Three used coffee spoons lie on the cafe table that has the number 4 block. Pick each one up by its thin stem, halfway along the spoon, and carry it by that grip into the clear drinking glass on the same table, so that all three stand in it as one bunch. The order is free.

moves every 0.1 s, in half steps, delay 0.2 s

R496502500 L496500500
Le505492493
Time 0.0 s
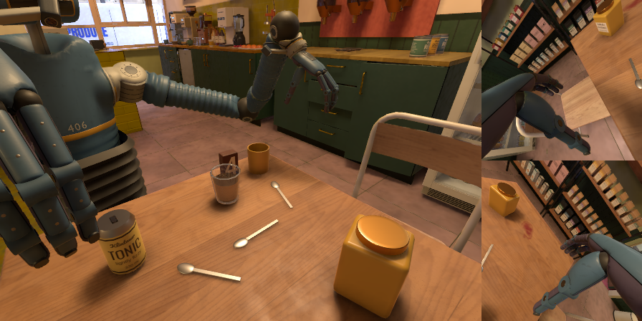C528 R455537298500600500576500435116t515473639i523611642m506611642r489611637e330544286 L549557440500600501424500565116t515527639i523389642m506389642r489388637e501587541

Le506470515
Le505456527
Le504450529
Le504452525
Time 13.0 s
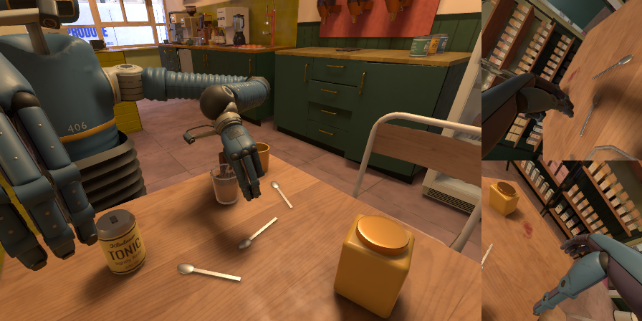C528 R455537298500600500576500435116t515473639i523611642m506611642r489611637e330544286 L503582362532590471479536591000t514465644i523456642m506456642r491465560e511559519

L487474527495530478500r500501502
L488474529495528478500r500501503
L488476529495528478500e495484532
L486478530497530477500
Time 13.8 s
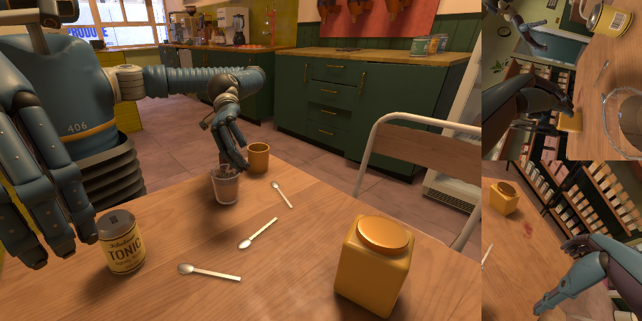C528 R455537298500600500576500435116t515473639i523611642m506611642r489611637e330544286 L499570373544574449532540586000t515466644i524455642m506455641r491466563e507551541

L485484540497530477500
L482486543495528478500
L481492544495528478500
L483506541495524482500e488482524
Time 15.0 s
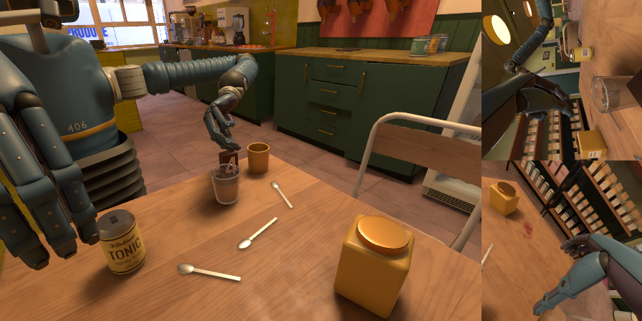C528 R455537298500600500576500435116t515473639i523611642m506611642r489611637e330544286 L493566389540556427573529562000t515466644i524455642m506455641r491466563e498541565

L490502498
hold
hold
hold
L501504481503492505500t500498500i500501500m501500500r500501501
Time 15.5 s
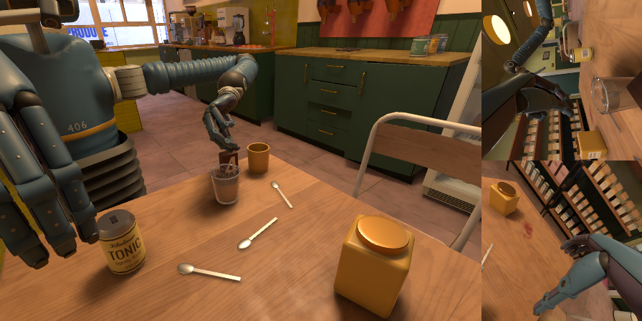C528 R455537298500600500576500435116t515473639i523611642m506611642r489611637e330544286 L493566389540556427573529562000t515466644i524455642m506455641r491466563e499541565

L506508465504484512500t500503500i500495500m500495500r500501504
L509514457505476518500t500508500i501489500m500489500r500502506
L507516458505472522500t500509500i501488500m500488500r500501506
L507516462503470523500i500492501
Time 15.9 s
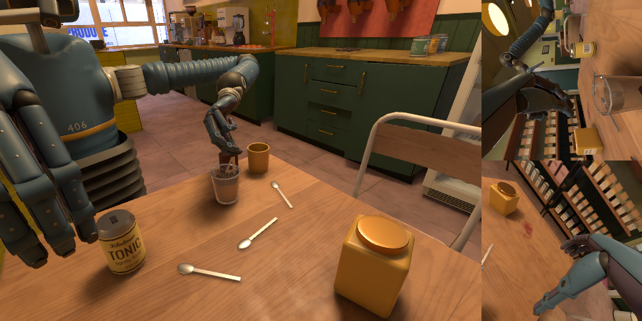C528 R455537298500600500576500435116t515473639i523611642m506611642r489611637e330543286 L495568385542560432566531568000t515467644i524452642m506452641r491467566e501542561

L507514467503470523500t500504500
L506514469503470523500i499499500
L506516469503470523500
L506518469505470522500
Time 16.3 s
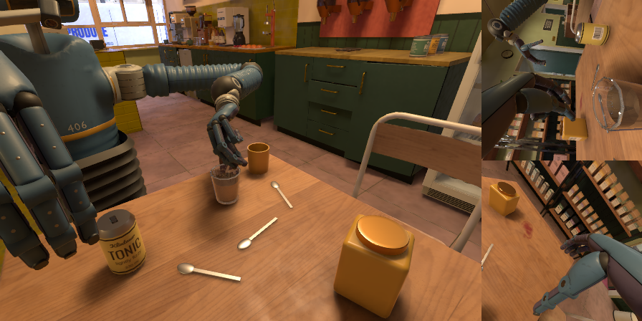C528 R455537298500600500576500435116t515473639i523611642m506611642r489611637e330544286 L497572378544570443544539581017t515474644i524442643m507442642r491468570e505549550

L506516469505472522500
L507514471505472522500e515520431
L508516473505470522500e514518432
L508516473505470522500e512520433
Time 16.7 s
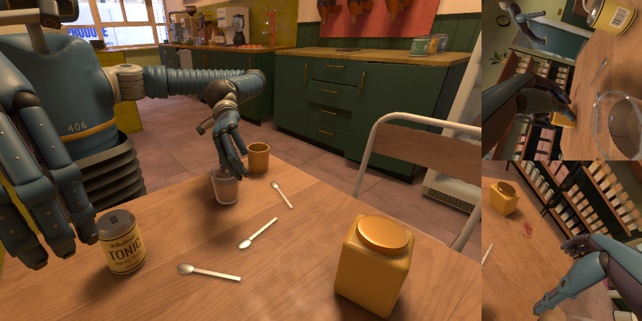C528 R455537298500600500576500435116t515473639i523611642m506611642r489611637e330543286 L499576372542579455518541589017t515474644i524442642m507442642r491468570e508555538

L508516473504470520500e509524432
L508518473504472520500e507520428
L508520473503472523500
L508522473503470523500
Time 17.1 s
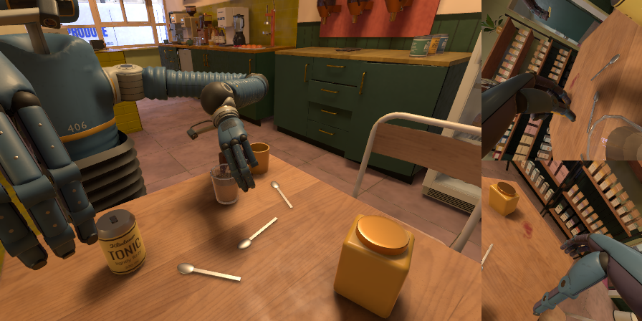C528 R455537298500600500576500435116t515473639i523611642m506611642r489611637e330543286 L501580366536587467491539592017t515474644i524442642m507442642r491468570e510558527

L508522473505470522500
L509524475505472522500
L512526476505472522500
L512530476505470522500
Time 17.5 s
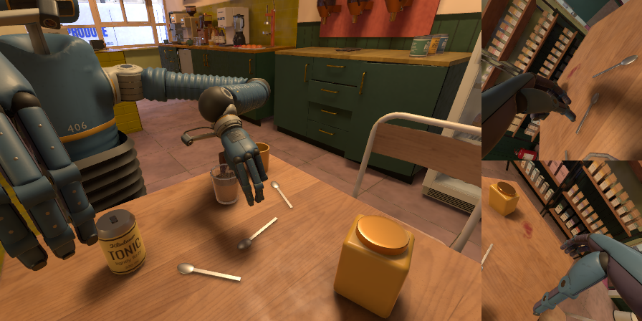C528 R455537298500600500576500435116t515473639i523611642m506611642r489611637e330544286 L503585361526594476465532588017t515474644i524442642m507442642r491468570e511560516

L509532475504472520500
L506538481504478516500e496522450
L503538489504486512500
L503522496501492506500
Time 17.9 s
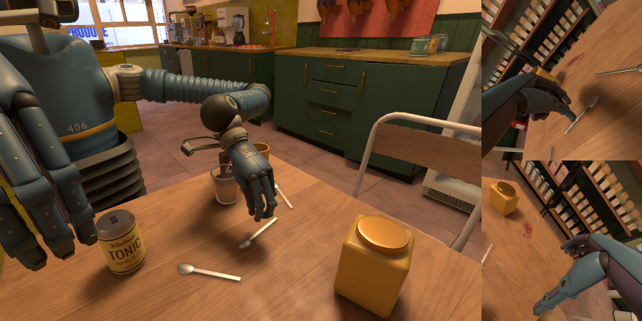C528 R455537298500600500576500435116t515473639i523611642m506611642r489611637e330544286 L505592356515598484443522580017t515474644i524442642m507442642r491468570e511564505

L500508500
hold
hold
hold
hold
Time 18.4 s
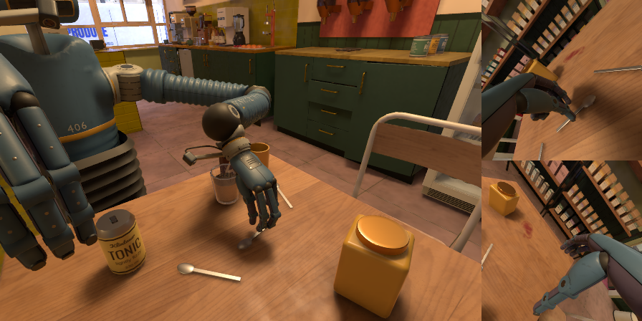C528 R454537298500600500576500435116t515473639i523611642m506611642r489611637e330544286 L506597355511598486439518577017t515474644i524442642m507442642r491468570e510566503

hold
L502498504
hold
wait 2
L498508501
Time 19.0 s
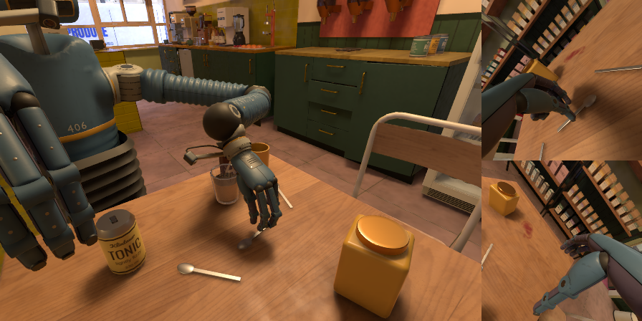C528 R455537298500600500576500435116t515473639i523611642m506611642r489611637e330544286 L506596355511598486439518577017t515474644i524442642m507442642r491468570e510565503

L498514501
L498518501
L500518500500502500500
L500518500
L499516503
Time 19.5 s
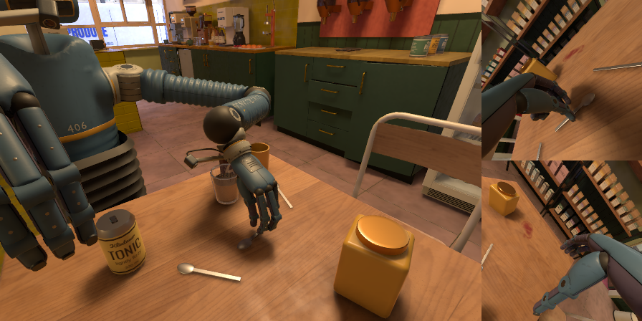C528 R455537298500600500576500435116t515473639i523611642m506611642r489611637e330544286 L506599355511598486439518577017t515474644i524442642m507442642r491468570e510567503

L499512503
L498508501
L498510501t500502500
hold
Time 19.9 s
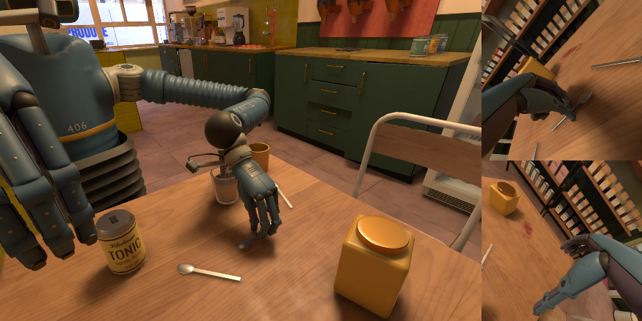C528 R454537298500600500576500435116t515473639i523611642m506611642r489611637e330544286 L507601355511598485439518577017t515474644i524442642m507442642r491468570e510568504

hold
Lt500499500i500502500m500501500
Lt500495500i500505500m500504501
hold
Lt500495500i500505500m500505500
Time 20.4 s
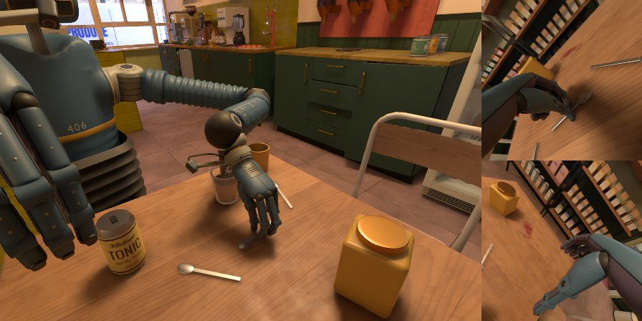C528 R454537298500600500576500435116t515473639i523611642m506611642r489611637e330544286 L506602355511598486439518577016t514473644i524443642m507443642r491468570e510568503

Lt501495500i500505500m500506500
Li500505500m500506500
Lt501495500i500505500m500506500
Li500505500
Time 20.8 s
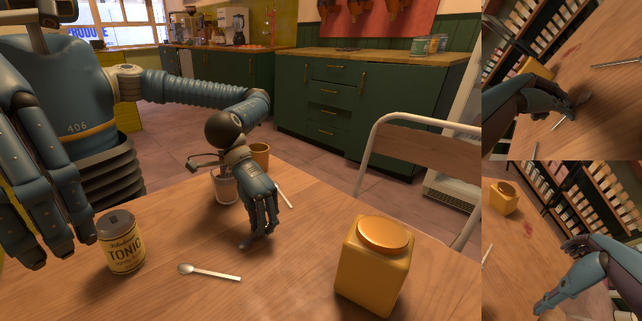C528 R454537298500600500576500435116t515473639i523611642m506611642r489611637e330544286 L506602355511598486439518577007t514472644i524450642m507450643r491468570e510568503

Li500501500m500501500
Li500499500
Li499502499m500502499
Lt501493500i499504499m499504498r500500496
hold
Lr500500496
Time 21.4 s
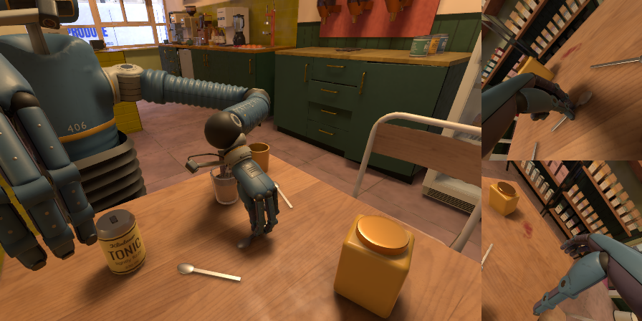C528 R454537298500600500576500435116t515473639i523611642m506611642r489611637e330544286 L506602355511598486439518577003t515471644i524453642m507453642r491468570e510569503

Lr500499496
hold
Lr500499497
Lr500499497
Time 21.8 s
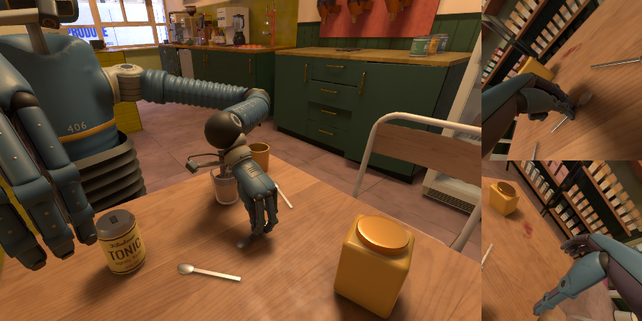C528 R454537298500600500576500435116t515473639i523611642m506611642r489611637e330544286 L506602355511598486439518577002t515471644i524454642m506455642r491468565e510569503

L499508503
L497508504r500499498
L497506504
L497504504
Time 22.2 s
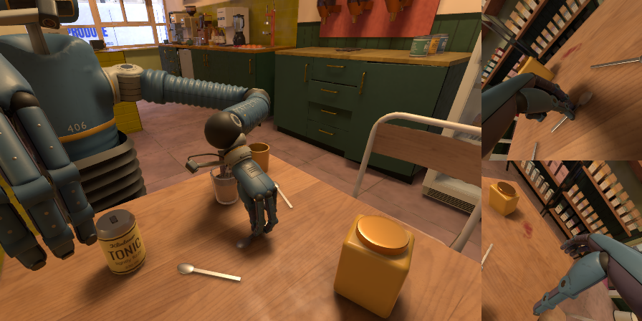C528 R454537298500600500576500435116t515473639i523611642m506611642r489611637e330544286 L506602355511598485439518577002t515471644i524454642m506454642r491466561e510569503

L497502504
L497500504
L498494501
L498486501
L498474501e500494482
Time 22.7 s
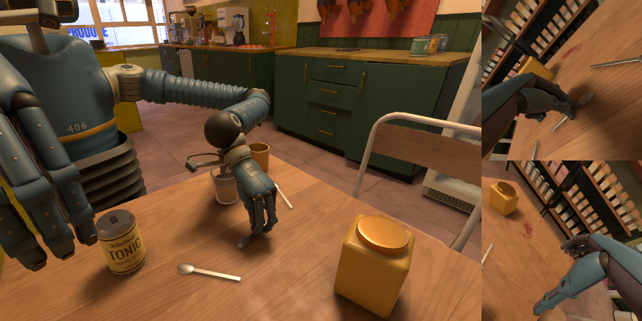C528 R455537298500600500576500435116t515473639i523611642m506611642r489611637e330544286 L506602355511598486439518577002t515471644i524454642m506454642r491466560e510569504

L499470503t501493500m500505498r500499499e501490484
L496480502t500494500i500502499
Lt500494500
hold
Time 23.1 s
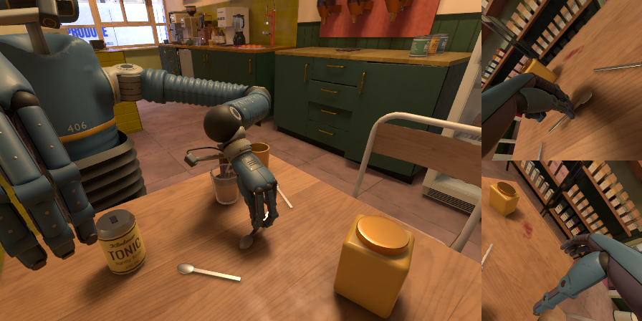C528 R455536298500600500576500435116t515473639i523611642m506611642r489611637e330543286 L506597355511598486439518577000t516469644i523456642m506454643r491466560e510566504

hold
L496478509499506494500
L492458515499514489500
L488450520499522485500
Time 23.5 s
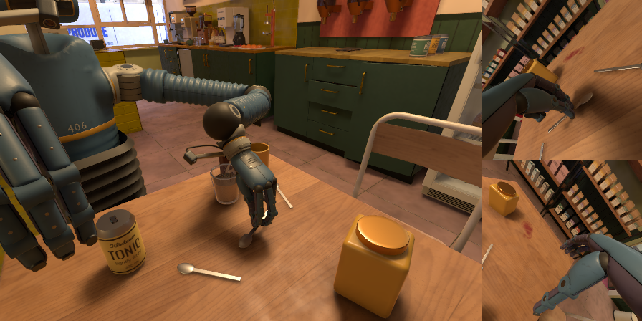C528 R455537298500600500576500435116t515473639i523611642m506611642r489611637e330544286 L506596355511598486439518577000t516469644i524457641m506454643r491465559e510565503

L489460522498526483500
L492476515498518488500
hold
L498500501500502500500
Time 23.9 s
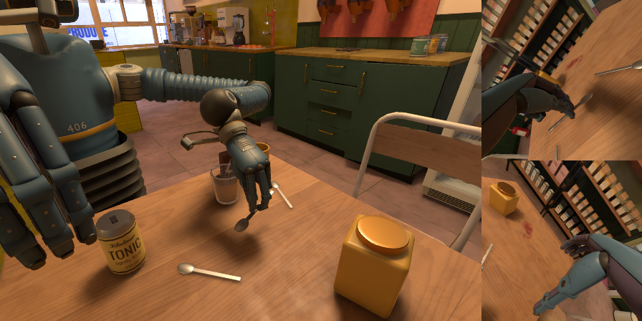C528 R454537298500600500576500435116t515473639i523611642m506611642r489611637e330543286 L505587359519597482453525585000t516469644i524457641m506454643r491465559e511561509

L498500501
hold
hold
hold
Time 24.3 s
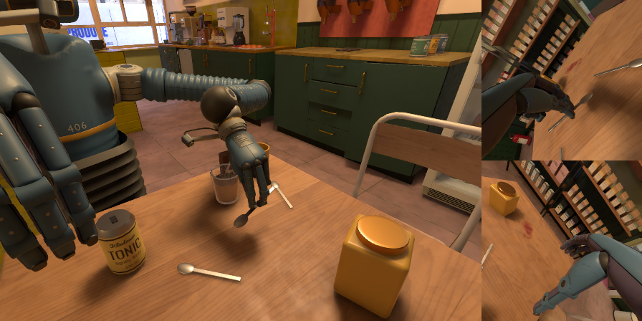C528 R455537298500600500576500435116t515473639i523611642m506611642r489611637e330544286 L505586359521596481457526586000t516469644i524457641m506454643r491465559e511561510

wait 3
L490486512500512491500
L486470521497526481500e501488522
L485462528497532477500
L486466530498532479500
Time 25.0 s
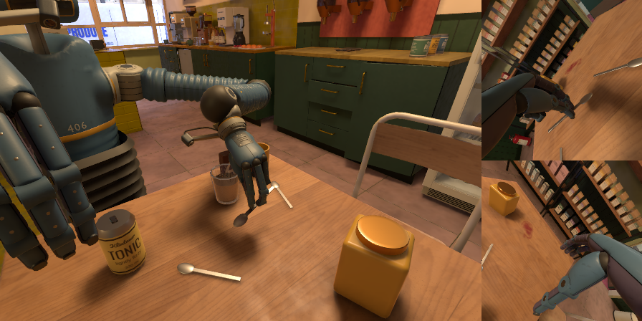C528 R455537298500600500576500435116t515473639i523611642m506611642r489611637e330544286 L504585360522596481460527588000t516469644i524457641m506454643r491465559e511561512

L485470528499532480500
L485472528498532479500
L486472530498532479500
L486474530498532479500
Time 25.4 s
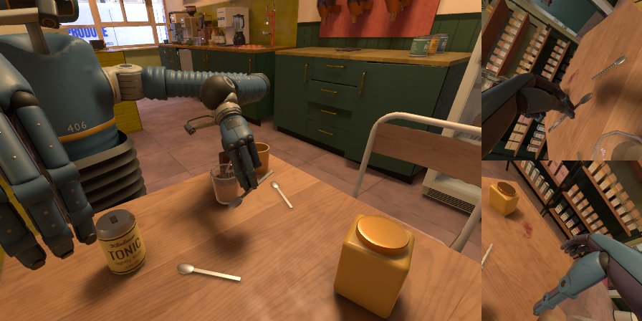C528 R454537298500600500576500435116t515473639i523611642m506611642r489611637e330544286 L502578365532591472487533593000t516469644i524457641m506454643r491465559e511556522

L486474533498532479500
L484476533498532479500
L484478533499532480500
L485480535499532480500
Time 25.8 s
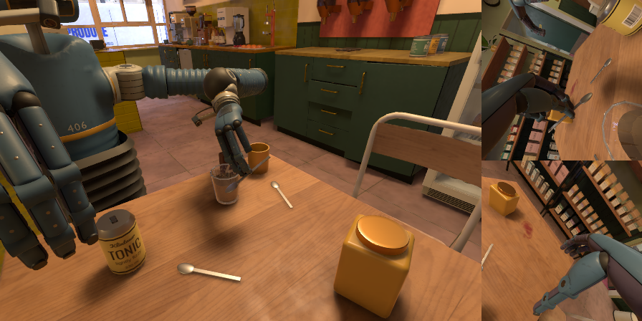C528 R455537298500600500576500435116t515473639i523611642m506611642r489611637e330544286 L500571371539584462515535593000t516469644i524457641m506454643r491465559e509552532

L484478538498532479500e491480534
L481480542498532479500
L481486544498532479500
L481494546499530480500
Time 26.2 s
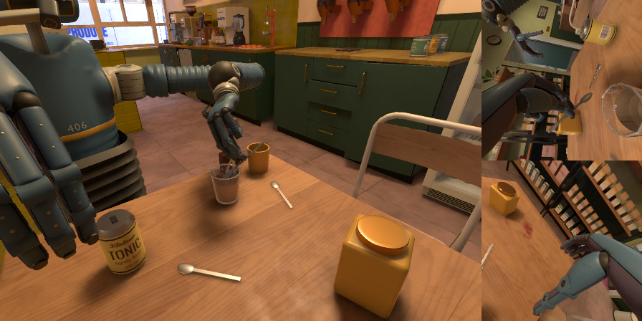C528 R455537298500600500576500435116t515473639i523611642m506611642r489611637e330544286 L497567378542577452541531585000t516469644i524457641m506454643r491465559e507548544

L482508543499526485500
L485518535498520488500
L488514520
L492504506501504497500
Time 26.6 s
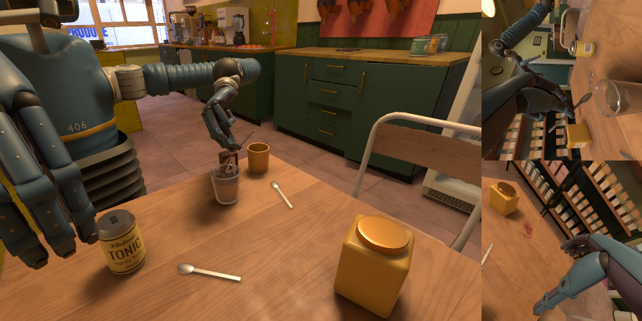C528 R455537298500600500576500435116t515473639i523611642m506611642r489611637e330544286 L493565387541570441563525574000t516469644i524457641m506454643r491465559e502546556

hold
L496500497
hold
hold
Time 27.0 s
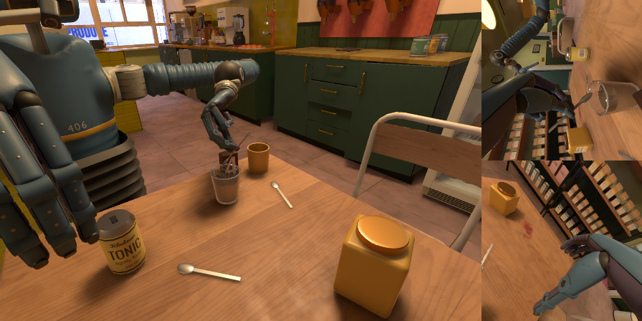C528 R455537298500600500576500435116t515473639i523611642m506611642r489611637e330544286 L492567390540568439567523570000t516469644i524457641m506454643r491465559e501546559

hold
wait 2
L493514499
L490528498
L488536499
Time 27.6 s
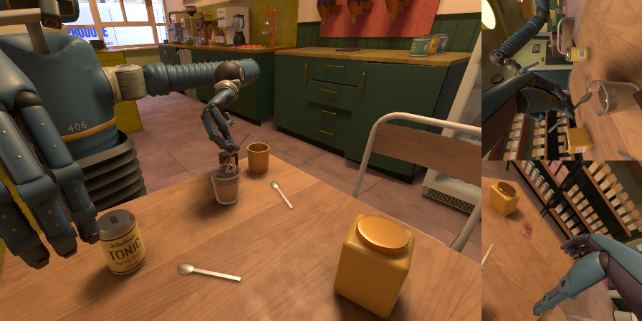C528 R455537298500600500576500435116t515473639i523611642m506611642r489611637e330543286 L492567389540568439567523570000t516469644i524457641m506454643r491465559e501546559

L488538499
L488540499
L488542499e508516477
L488542499
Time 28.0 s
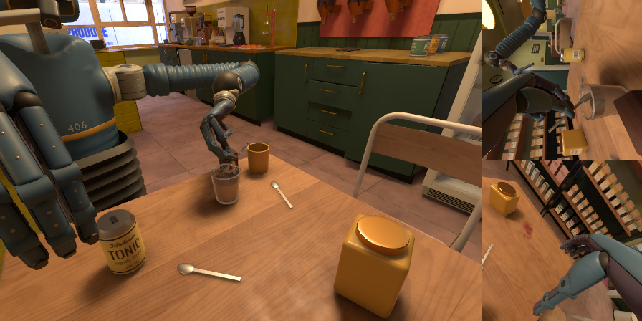C528 R455537298500600500576500435116t515473639i523611642m506611642r489611637e330544286 L491575389540568439567523570000t516469644i524457641m506454643r491465559e501549559

L489540501
L489536501
L488526499
L491516500
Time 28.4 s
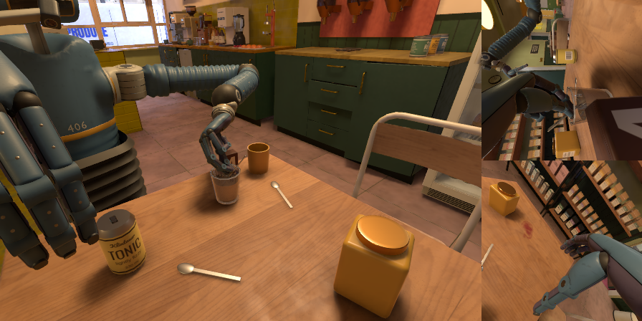C528 R455537298500600500576500435116t515473639i523611642m506611642r489611637e330544286 L489583389540568439567523570000t516469644i524457641m506454643r491465559e501552559

Lt500495499m500501499
Lm500501499
hold
Lt500494500
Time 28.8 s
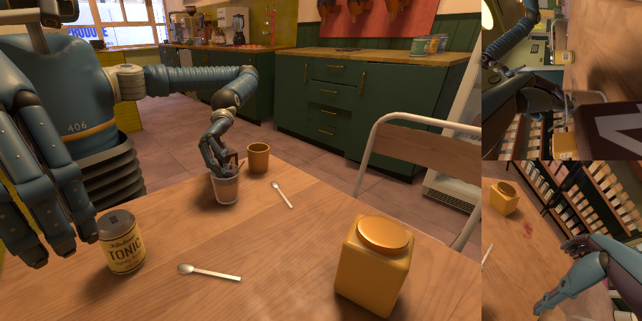C528 R455537298500600500576500435116t515473639i523611642m506611642r489611637e330544286 L488586389540568439567523570000t515467644i524456642m506457641r491465559e501554559

hold
R496500500 L496500500
hold
hold
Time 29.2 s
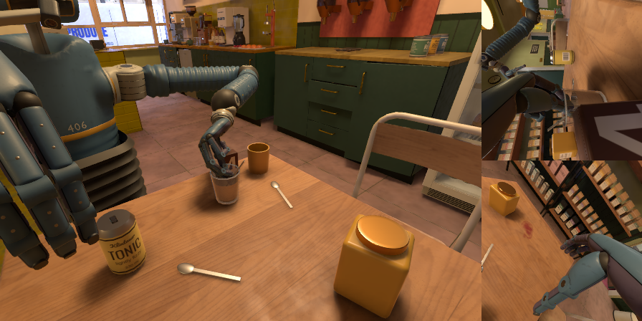C528 R455537298500600500576500435116t515473639i523611642m506611642r489611637e330544286 L488586389540568439567523570000t515466644i524456642m506457641r491465559e501554559

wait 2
L494484506i499502499m500501499r500500501
L490468510t500499500i500497500m500496500r500502504
L485454510t500506501i501491501m500489501r500503508
L482448500501500502500t500509500i500487500m500487501r500503509
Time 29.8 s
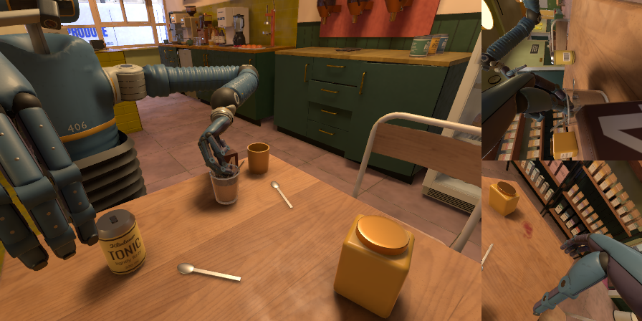C528 R455537298500600500576500435116t515473639i523611642m506611642r489611637e330544286 L488584390540568439567523570000t515466644i524455642m506456641r491465560e501553560

L480446467507496510500t500509500m500490501r500501507
L479454430512492518500
L482478403518492525500t500502500r500500501e547486357
R497502499 L487500394521490527500
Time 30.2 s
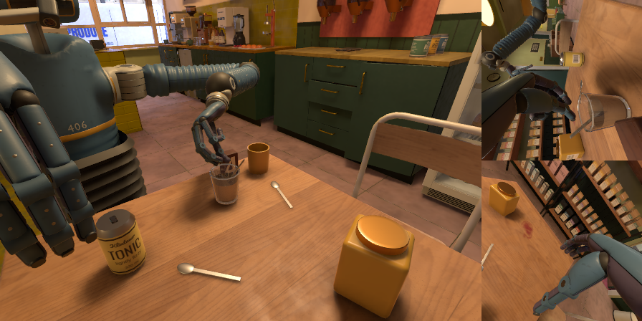C528 R454536298500600500576500435116t515473639i523611642m506611642r489611637e330544286 L485574387538572442565524572016t515474644i524442642m506443642r491468570e502550557

L492512396520488530500
R496498502 L493520402520488530500
R497498504 L495526405520490530500e513508362
L498530406519490528500
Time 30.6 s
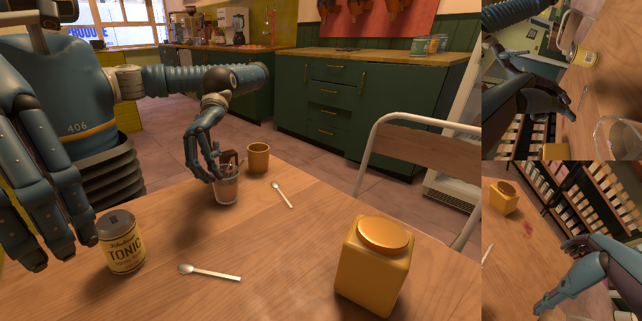C528 R455537298500600500576500435116t515473639i523611642m506611642r489611637e330544286 L483575365525587457553525581018t515475644i524442642m506442642r491468570e510547529

L499536405519488528500
L499544405519488528500
L499550408519490526500e487534373
L500552419517492523500e483536382
